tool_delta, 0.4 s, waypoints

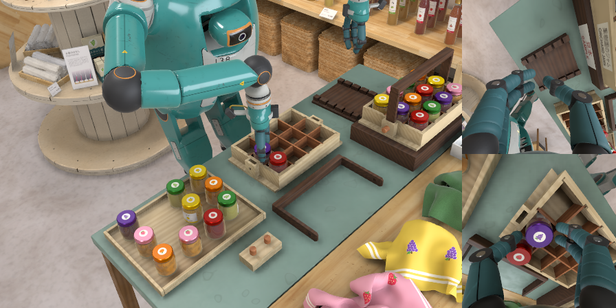R 10 840 998, 2 100 4, 5 -4 100, 53, tips 0 -36 145, 12 35 146, -12 34 146. L 298 750 1324, -1 100 1, 20 1 -98, 12, tips 0 15 146, 12 -14 147, -12 -14 146. Base. Camera 1711, -5 65 76, 100 8 0

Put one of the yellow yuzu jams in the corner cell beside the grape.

R507493485500500500502t500500501i500501500m500501500 L500499500500500500499t500500500i500501500m500501500 B500500500
